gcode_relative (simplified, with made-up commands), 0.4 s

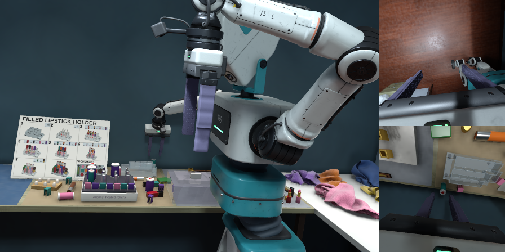R 260 -808 877, 1 -34 -94, 100 3 0, 46. L 305 398 1241, 0 0 -100, 0 -100 0, 128. Base. Camera 447 1082 1390, -18 -97 -18, -98 17 9

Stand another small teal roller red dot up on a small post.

T1 G91 G1 X3.1 Y-1.5 Z-26.4
